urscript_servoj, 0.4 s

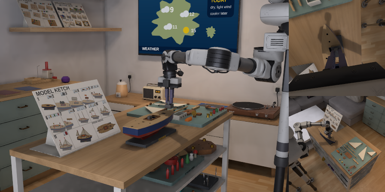R joints -77 101 89 112 79 86 54, 670 160 166, 1 -1 -100, -100 -3 -1, 12. Torso joints 632. Base. Camera -153 1639 521, 54 -82 -19, -84 -55 0
servoj([-1.3498, 1.7715, 1.5552, 1.9547, 1.3781, 1.5007, 0.9381])
rq_move(228)
set_torso([0.632])
set_base([0.000, 0.000, 0.0000])

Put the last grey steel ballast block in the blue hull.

servoj([-1.3962, 1.7543, 1.5677, 1.7484, 1.3938, 1.5281, 1.1967])
rq_move(255)
set_base([0.000, 0.000, -0.0003])
